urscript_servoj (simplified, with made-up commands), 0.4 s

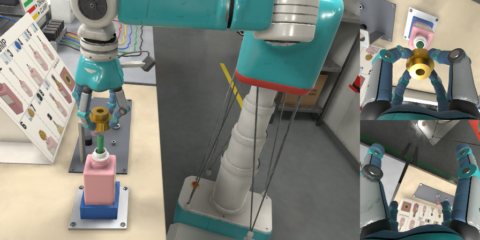R joints 103 26 -54 109 -70 104 -161, 281 -5 358, 0 0 -100, 0 100 0, 126, tips 0 -73 123, 72 0 123, 0 72 123, -72 0 123. L joints 70 107 -77 80 -72 85 161, 354 662 255, 0 0 -100, -99 14 0, 38, tips 0 26 123, 26 0 123, 0 -25 123, -26 0 123. Torso joints 469. Base. Camera 136 1101 591, 12 -82 -56, -96 -24 14
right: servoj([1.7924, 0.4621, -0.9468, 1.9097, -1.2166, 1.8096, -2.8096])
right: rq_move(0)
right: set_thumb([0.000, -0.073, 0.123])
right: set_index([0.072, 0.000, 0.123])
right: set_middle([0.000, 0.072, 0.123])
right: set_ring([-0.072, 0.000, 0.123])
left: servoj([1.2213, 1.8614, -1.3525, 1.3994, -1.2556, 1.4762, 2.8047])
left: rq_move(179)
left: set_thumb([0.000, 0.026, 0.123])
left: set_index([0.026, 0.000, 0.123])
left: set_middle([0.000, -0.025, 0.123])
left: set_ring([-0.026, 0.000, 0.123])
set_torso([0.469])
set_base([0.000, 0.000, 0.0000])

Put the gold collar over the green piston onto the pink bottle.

left: servoj([1.1174, 1.8338, -1.4058, 1.4284, -1.2379, 1.3096, 2.8068])
left: rq_move(208)
left: set_thumb([0.000, 0.013, 0.117])
left: set_index([0.006, 0.000, 0.115])
left: set_middle([0.000, -0.006, 0.114])
left: set_ring([-0.005, 0.000, 0.114])
set_base([0.000, 0.000, 0.0002])
